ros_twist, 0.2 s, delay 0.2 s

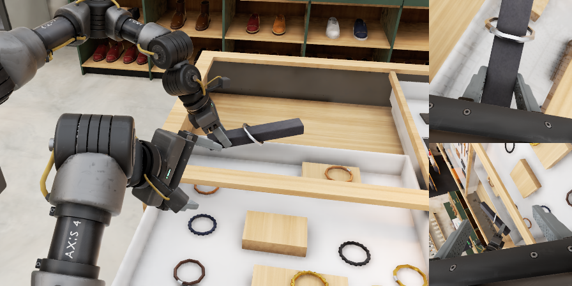R 516 182 326, 49 65 -58, -29 -51 -81, 98. L 494 573 144, 49 16 -86, 32 -95 1, 43. Camera 643 -382 788, -15 81 -56, 98 18 -1

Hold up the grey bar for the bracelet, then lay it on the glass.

right_twist: {linear: {x: 0.000, y: 0.000, z: 0.000}, angular: {x: 0.00, y: 0.00, z: 0.00}}
right_gripper: {position: 0.098}
left_twist: {linear: {x: 0.000, y: 0.000, z: 0.000}, angular: {x: 0.00, y: 0.00, z: 0.00}}
left_gripper: {position: 0.076}
